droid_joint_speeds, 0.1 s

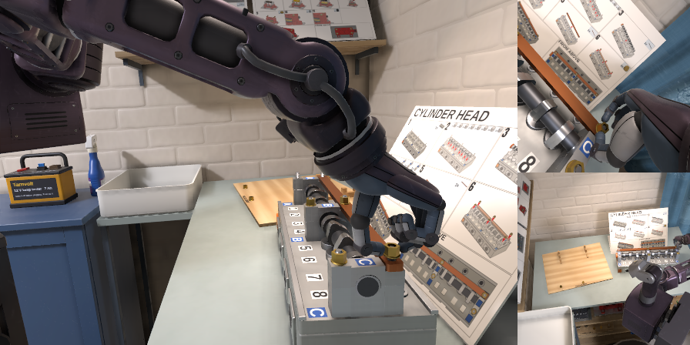R joints 77 127 -104 89 99 -29 -1, 159 -657 132, 0 0 -100, 77 -64 0, 9, tips 14 24 90, 16 54 92, 6 37 59, -8 34 53, -18 33 48. Torso joints 694. Base. Camera -168 -767 294, 73 65 -21, 65 -76 -5

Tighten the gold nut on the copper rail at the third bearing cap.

[0.00, 0.00, 0.00, 0.00, 0.00, 0.00, 0.00, 0.92, -0.021, 0.006, 0.000, 0.022, -0.011, 0.000, 0.000, 0.000, 0.000, 0.000, 0.000, 0.000, 0.000, 0.000, 0.000, 0.000, 0.000, 0.000, 0.00]
